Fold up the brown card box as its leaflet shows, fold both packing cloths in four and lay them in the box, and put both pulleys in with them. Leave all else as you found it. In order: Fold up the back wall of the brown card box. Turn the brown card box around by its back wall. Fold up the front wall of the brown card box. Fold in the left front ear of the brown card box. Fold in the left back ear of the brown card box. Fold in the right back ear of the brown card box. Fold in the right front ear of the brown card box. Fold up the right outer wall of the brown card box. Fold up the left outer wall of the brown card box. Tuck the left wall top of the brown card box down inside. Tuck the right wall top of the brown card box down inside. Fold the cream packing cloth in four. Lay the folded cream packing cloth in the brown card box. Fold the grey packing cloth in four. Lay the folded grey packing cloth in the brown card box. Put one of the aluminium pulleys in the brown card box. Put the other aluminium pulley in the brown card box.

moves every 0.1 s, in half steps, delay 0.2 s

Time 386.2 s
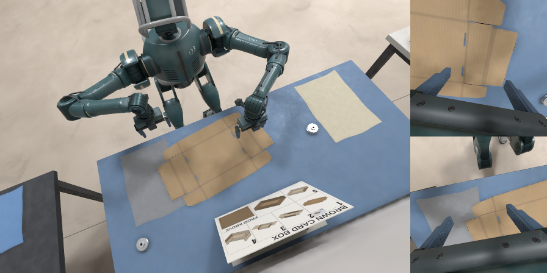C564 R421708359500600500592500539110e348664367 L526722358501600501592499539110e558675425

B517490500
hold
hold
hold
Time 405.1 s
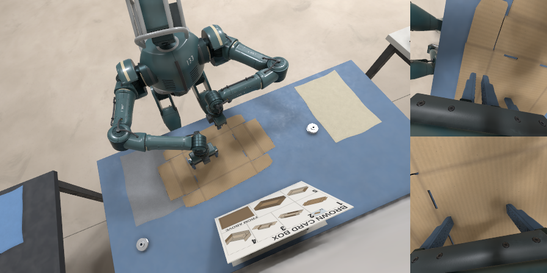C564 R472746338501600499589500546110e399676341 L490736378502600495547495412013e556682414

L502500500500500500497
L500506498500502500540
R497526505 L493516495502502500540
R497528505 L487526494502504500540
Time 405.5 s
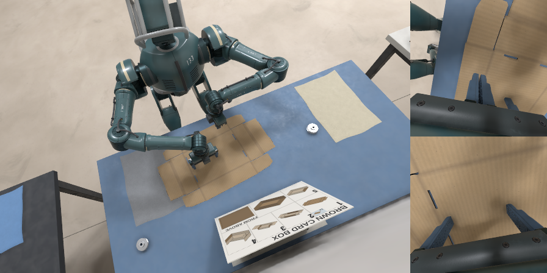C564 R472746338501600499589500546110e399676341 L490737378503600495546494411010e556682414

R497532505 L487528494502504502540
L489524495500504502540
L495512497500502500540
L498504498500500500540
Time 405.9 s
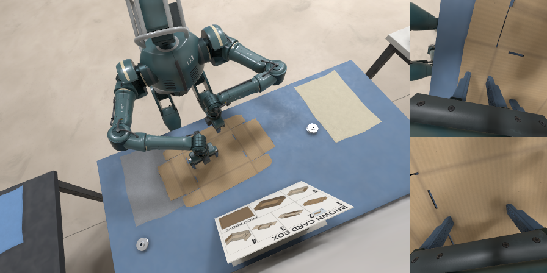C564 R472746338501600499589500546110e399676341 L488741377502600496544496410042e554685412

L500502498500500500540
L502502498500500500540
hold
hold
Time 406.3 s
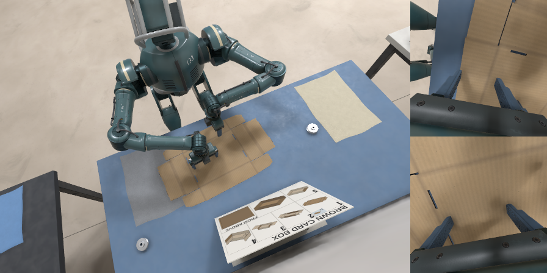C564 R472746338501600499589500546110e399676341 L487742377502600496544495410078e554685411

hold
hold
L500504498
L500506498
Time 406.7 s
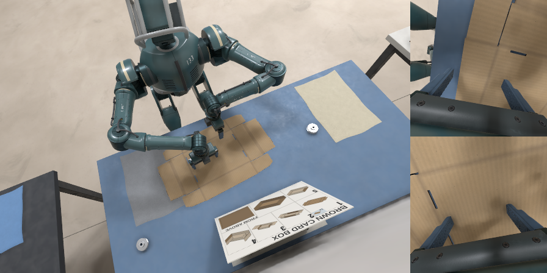C564 R472746338501600499589500546110e399676341 L488742377502600496544495410100e554685411

L501510496
L501512496e500500500
L501514496
L501514496
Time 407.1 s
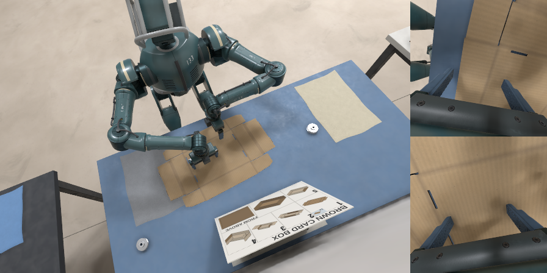C564 R472746338501600499589500546110e399676341 L488743377502600496544495410100e554685411

L502514498
L501514496
L501512496
L503512494
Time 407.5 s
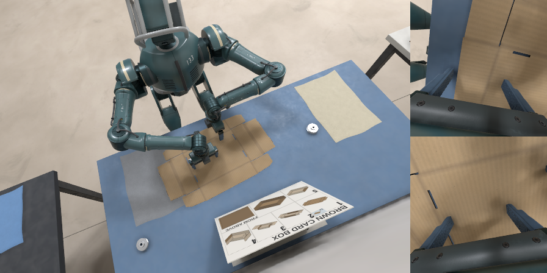C564 R472746338501600499589500546110e399676341 L488746377502600496544495410100e554687411

L505508491
L505504489
L507504489
L505504489500500500500
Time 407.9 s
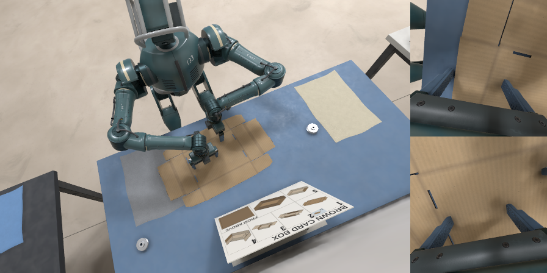C564 R472746338501600499589500546110e399676341 L488747376502600496544496410100e554687411

hold
hold
L505502491
L505502489
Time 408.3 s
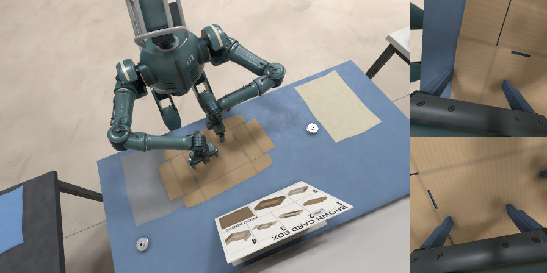C564 R472746338501600499589500546110e399676341 L488747375502600497544497410101e554687411

L505500489
L505496489
L505494489
L505492489
L505492489
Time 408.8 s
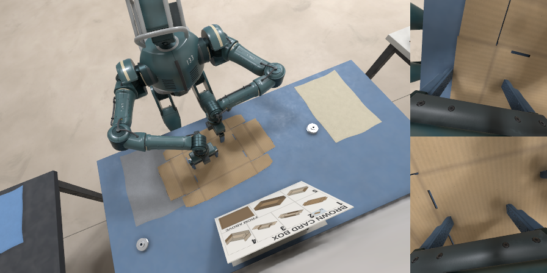C564 R472746338501600499589500546110e399676341 L488747375502600497544497410101e554687411

L505492489
hold
hold
hold
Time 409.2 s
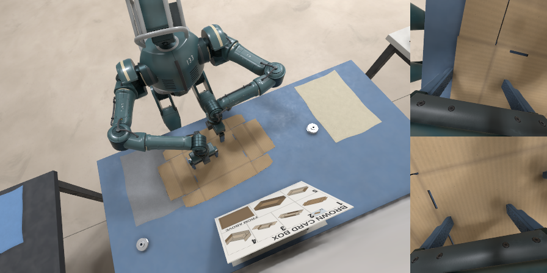C564 R472746338501600499589500546110e399676341 L489745375502600497543497410101e554687411

L505492489
L507488489
L506486487
R497534505 L504484487
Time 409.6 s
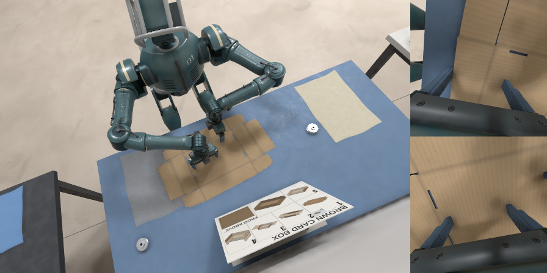C564 R472746338501600499589500546110e399676341 L489745375502600497543497410101e554686411

L503484490
L503486494
L503486494
L505486493
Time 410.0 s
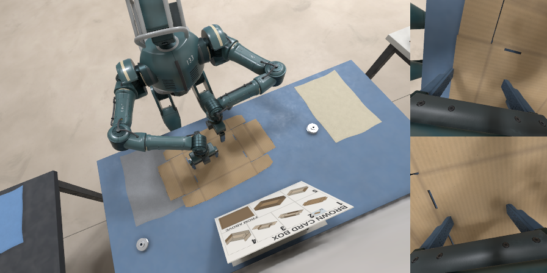C564 R473746338501600499589500546110e399676341 L489741373502600496544495410100e554684411

L505484491
L505484489
L504486487
L504486487
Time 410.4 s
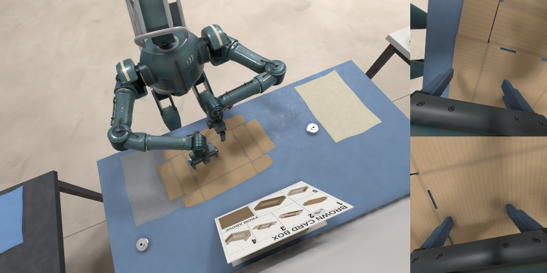C564 R473746338501600499589500546110e399676341 L490738372502600496544495410100e554683411

L506486487
L506488487
L508490487
L506492487
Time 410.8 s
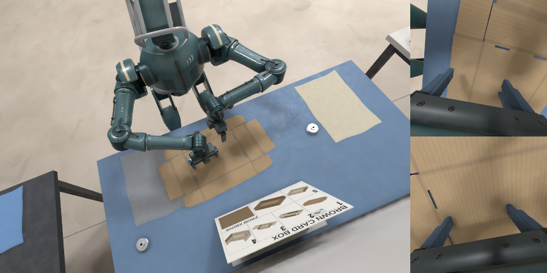C564 R473746338501600499589500546110e399676341 L491734370502600496544495410100e554681411

L505496491
hold
hold
L494506501
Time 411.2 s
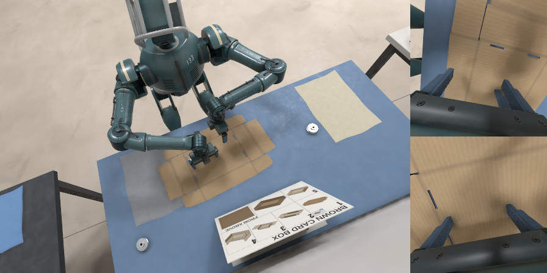C564 R473746338501600499589500546110e399676341 L492733368502600496544495410100e554681411

L486512504e495498495
L481520509e491498491
R497536505 L477524511500502500500e493506491
L473524512
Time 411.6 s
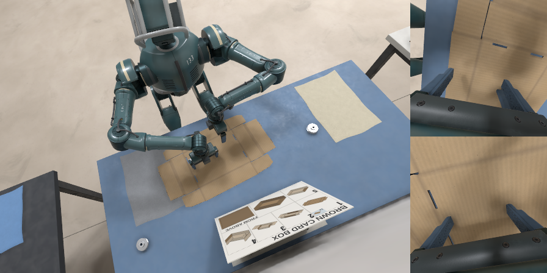C564 R473746338501600499589500546110e399676341 L490735369502600496544495410100e553680410

L473524512
R495538505503498504500 L475526511500500500500
L475526511
R495538505501498504500 L481528507
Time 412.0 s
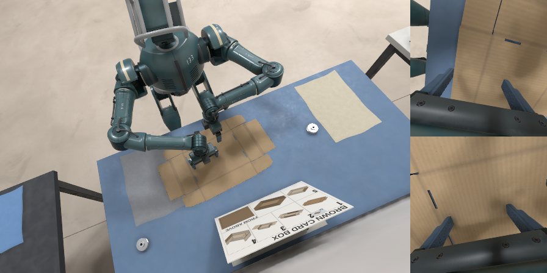C564 R473746338501600499589500546110e399676341 L484740372502600495543495410100e550683407

L488530502500500500500
R495540505 L496530499
L499524496
L501514496500500500500
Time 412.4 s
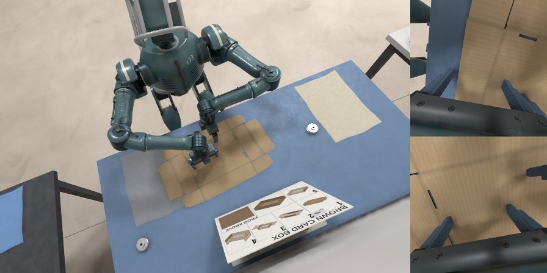C564 R473746338501600499589500546110e399676341 L481745374502600495543494410100e548686406

hold
hold
L505504491
L508504485
L509504479
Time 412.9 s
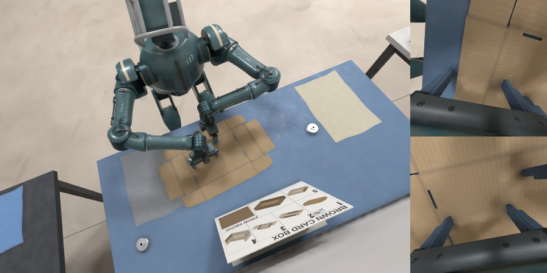C564 R473746338501600499589500546110e399676341 L481747374502600495543494410100e548687405

L509502481
L508500485
L508496485
L508486485
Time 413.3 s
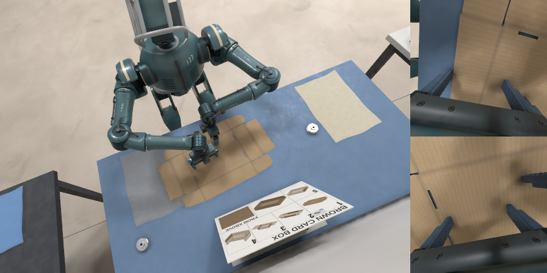C564 R473746338501600499589500546110e399676341 L482747371502600496543496410101e548687405

R495540505 L508476483
L509470481
L511466476
L512466472
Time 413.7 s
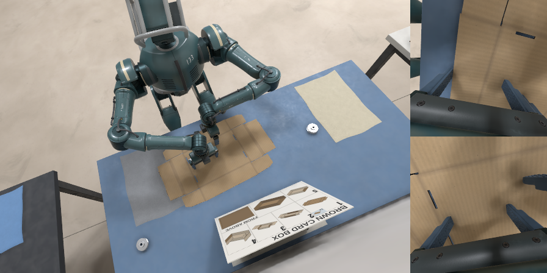C564 R473746338501600499589500546110e399676341 L482744371502600497542496409101e548685406

L509472479
L509478481
L508484483
L505492489
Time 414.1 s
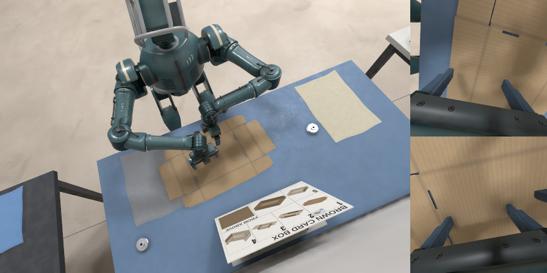C564 R473746338501600499589500546110e399676341 L484737366503600495543494410100e548682406

hold
L501502496
hold
R495538505
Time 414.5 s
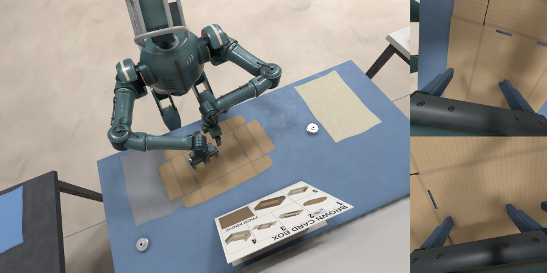C564 R473746338501600499589500546110e399676341 L485735365503600495543494410100e548681405

R495532505
R496526503
R498518502502500502500
R498512502
R498510502
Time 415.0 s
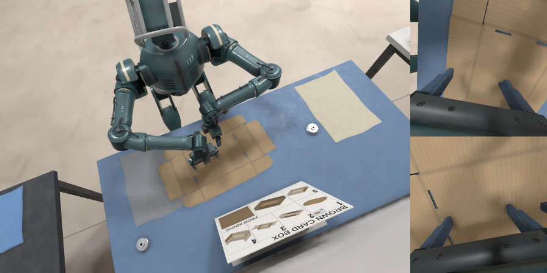C564 R473746338500600499589500546110e399676341 L485735365503600495543494410100e548681405

hold
hold
B497502500
L500502500 B491507500
B483515500
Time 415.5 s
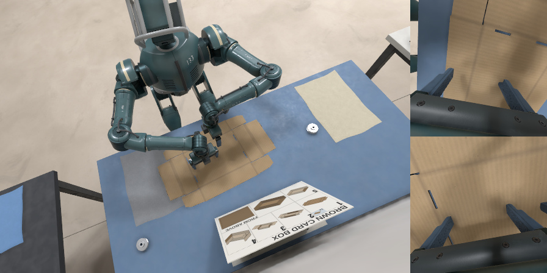C564 R473746338500600500589500546110e399676342 L485735365503600495543494410100e548681406

B475523500
B468528500
B463532500
B461533500
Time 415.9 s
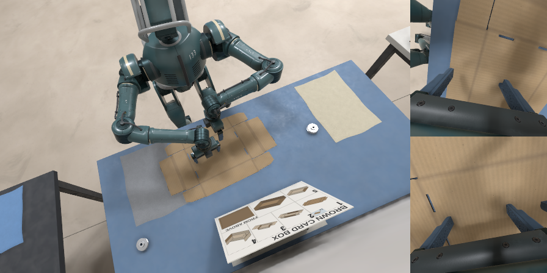C564 R477746352500600500589500546110e403676354 L490735379503600495543494410100e552681418

B463533500
B466530500
B472525500
B479518500
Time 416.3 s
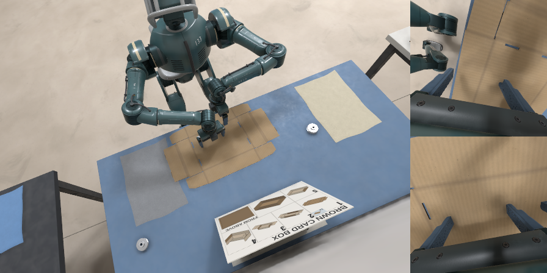C564 R483746370500600499589500546110e409676374 L495735397503600495543494410100e559681438

B488511500
hold
hold
hold
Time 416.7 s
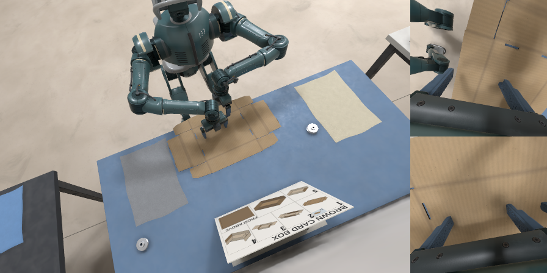C564 R486746378500600500589500546110e412676381 L498735405503600495543494410100e561681446

hold
hold
R500502500500500500500 L502502502496500499510
L507502507492502497500
L512504511485502494500
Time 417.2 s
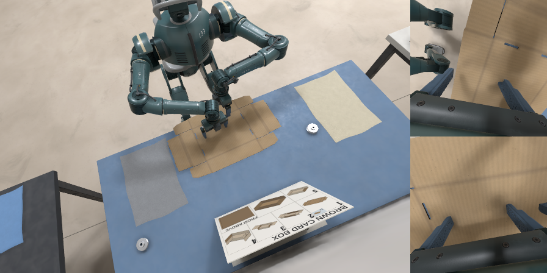C564 R486746378500600500589500546110e412676381 L498735404503600495543494410100e561681445

R500504500 L512504515481502491500
L512506516479502491500
R500506500 L515506518479502491500
L515506518481502491500
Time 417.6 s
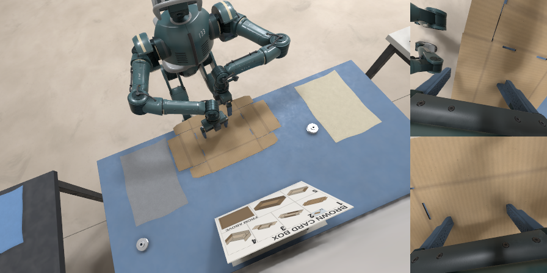C564 R486746378500600500589500546110e412676381 L500736407508598483541481411110e564681448

R500508500 L515504518481502491500
L514504516479502491500
R500510500 L514504516479504491500
L514506516480504489500
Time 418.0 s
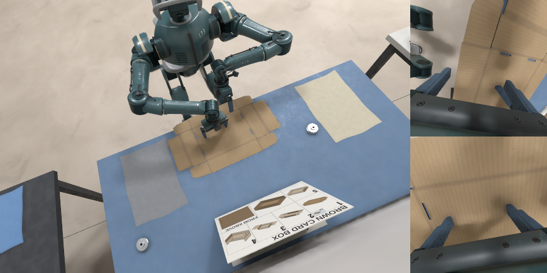C564 R486746378500600500589500546110e412676381 L503737411514593466537463415110e567680452

R500512500 L514508514481502491500
R500514502 L514520500
L514536484496500499500
R500516502 L512544472
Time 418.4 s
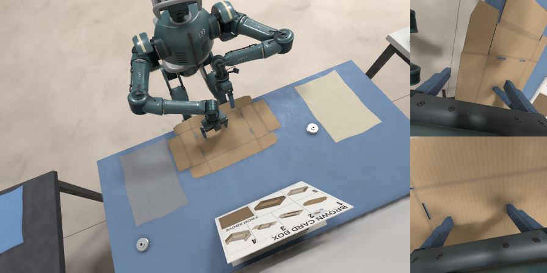C564 R486746378500600500589500546110e412676381 L506738414519587454533450420110e569682453

L511542474
L507532479
L506524485
R500518502 L503512492e495498497
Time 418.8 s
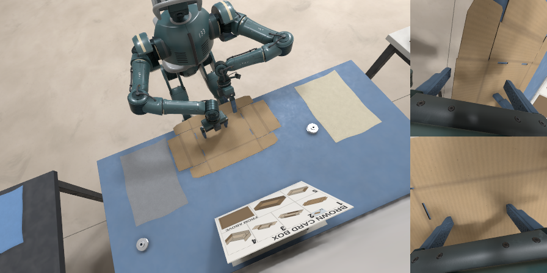C564 R486746378500600500589500546110e412676381 L508746409519587454533450420110e569686454

hold
L500500498
hold
hold
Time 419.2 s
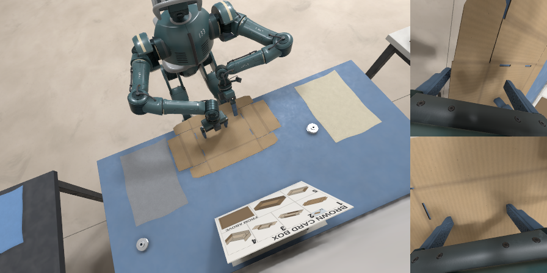C564 R486746378500600500589500546110e412676381 L509749408519587454533450420110e569686453

hold
hold
L500500498
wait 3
L503498492
L504494487
L505490491
L502486498
